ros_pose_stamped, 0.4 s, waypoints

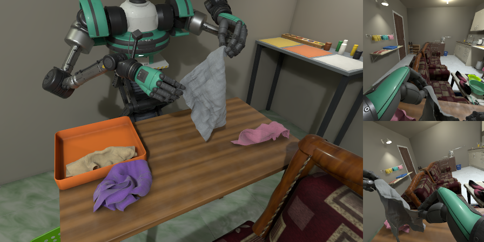R 590 -54 240, 24 83 -51, 97 -15 22, 0, tips 14 39 126, 22 50 125, 4 50 126, -12 47 122, -27 49 109. L 613 86 347, 44 -54 -72, -89 -38 -25, 0, tips 15 -43 122, 21 -57 125, 4 -56 124, -13 -53 122, -28 -54 109. Base. Camera 1140 -333 541, -73 38 -56, 46 89 1
right_pose: {position: {x: 0.5896, y: -0.0537, z: 0.2402}, orientation: {x: -0.624, y: -0.605, z: -0.430, w: 0.245}}
right_gripper: {position: 0.0000}
right_thumb: {thumb_x: 0.0136, thumb_y: 0.0394, thumb_z: 0.1255}
right_index: {index_x: 0.0217, index_y: 0.0496, index_z: 0.1254}
right_middle: {middle_x: 0.0042, middle_y: 0.0496, middle_z: 0.1263}
right_ring: {ring_x: -0.0125, ring_y: 0.0475, ring_z: 0.1219}
right_little: {little_x: -0.0272, little_y: 0.0486, little_z: 0.1094}
left_pose: {position: {x: 0.6129, y: 0.0864, z: 0.3466}, orientation: {x: 0.749, y: -0.548, z: 0.360, w: 0.094}}
left_gripper: {position: 0.0000}
left_thumb: {thumb_x: 0.0154, thumb_y: -0.0435, thumb_z: 0.1225}
left_index: {index_x: 0.0215, index_y: -0.0567, index_z: 0.1251}
left_middle: {middle_x: 0.0041, middle_y: -0.0562, middle_z: 0.1242}
left_ring: {ring_x: -0.0127, ring_y: -0.0526, ring_z: 0.1220}
left_little: {little_x: -0.0281, little_y: -0.0543, little_z: 0.1088}
base: {forward: 0.0000, left: 0.0000, turn_left: 0.000}

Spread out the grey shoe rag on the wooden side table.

right_pose: {position: {x: 0.6165, y: -0.0741, z: 0.2629}, orientation: {x: -0.625, y: -0.649, z: -0.383, w: 0.203}}
right_thumb: {thumb_x: 0.0165, thumb_y: 0.0577, thumb_z: 0.1191}
right_index: {index_x: 0.0206, index_y: 0.0412, index_z: 0.1219}
right_middle: {middle_x: 0.0046, middle_y: 0.0447, middle_z: 0.1234}
right_ring: {ring_x: -0.0125, ring_y: 0.0481, ring_z: 0.1220}
right_little: {little_x: -0.0271, little_y: 0.0486, little_z: 0.1094}
left_pose: {position: {x: 0.6278, y: 0.0966, z: 0.3209}, orientation: {x: 0.692, y: -0.619, z: 0.348, w: 0.133}}
left_thumb: {thumb_x: 0.0161, thumb_y: -0.0491, thumb_z: 0.1198}
left_index: {index_x: 0.0206, index_y: -0.0514, index_z: 0.1230}
left_middle: {middle_x: 0.0042, middle_y: -0.0548, middle_z: 0.1235}
left_ring: {ring_x: -0.0127, ring_y: -0.0525, ring_z: 0.1220}
left_little: {little_x: -0.0280, little_y: -0.0542, little_z: 0.1088}
